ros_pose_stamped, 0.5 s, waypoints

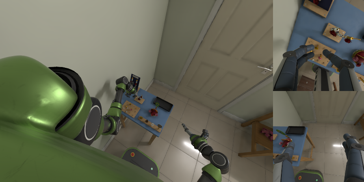R 465 -189 275, 76 11 -64, 14 -99 0, 126, tips 0 -75 146, 12 74 147, -12 74 147. L 520 370 150, 8 9 -99, 36 -93 -5, 22, tips 0 20 145, 12 -19 146, -12 -18 147. Base. Head 32 56. Camera 93 39 1024, 47 30 -83, 54 -84 0
right_pose: {position: {x: 0.4649, y: -0.1886, z: 0.2754}, orientation: {x: -0.904, y: -0.066, z: -0.422, w: 0.030}}
right_gripper: {position: 0.1261}
right_thumb: {thumb_x: 0.0000, thumb_y: -0.0749, thumb_z: 0.1456}
right_index: {index_x: 0.0115, index_y: 0.0737, index_z: 0.1467}
right_middle: {middle_x: -0.0115, middle_y: 0.0737, middle_z: 0.1467}
left_pose: {position: {x: 0.5204, y: 0.3699, z: 0.1495}, orientation: {x: -0.982, y: -0.179, z: -0.049, w: 0.036}}
left_gripper: {position: 0.0216}
left_thumb: {thumb_x: 0.0000, thumb_y: 0.0198, thumb_z: 0.1452}
left_index: {index_x: 0.0115, index_y: -0.0195, index_z: 0.1463}
left_middle: {middle_x: -0.0115, middle_y: -0.0183, middle_z: 0.1466}
base: {forward: 0.0000, left: 0.0000, turn_left: 0.000}
head: {pan: 0.567, tilt: 0.972}

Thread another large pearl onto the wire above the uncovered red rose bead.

right_pose: {position: {x: 0.4652, y: -0.1888, z: 0.2753}, orientation: {x: -0.904, y: -0.066, z: -0.422, w: 0.030}}
right_index: {index_x: 0.0115, index_y: 0.0736, index_z: 0.1468}
right_middle: {middle_x: -0.0115, middle_y: 0.0736, middle_z: 0.1468}
left_pose: {position: {x: 0.4290, y: 0.4021, z: 0.0700}, orientation: {x: -0.986, y: 0.131, z: -0.101, w: 0.031}}
left_gripper: {position: 0.0195}
left_thumb: {thumb_x: 0.0000, thumb_y: 0.0190, thumb_z: 0.1462}
left_index: {index_x: 0.0115, index_y: -0.0189, index_z: 0.1463}
left_middle: {middle_x: -0.0115, middle_y: -0.0176, middle_z: 0.1466}
base: {forward: 0.0000, left: -0.0003, turn_left: 0.000}
head: {pan: 0.566, tilt: 0.972}
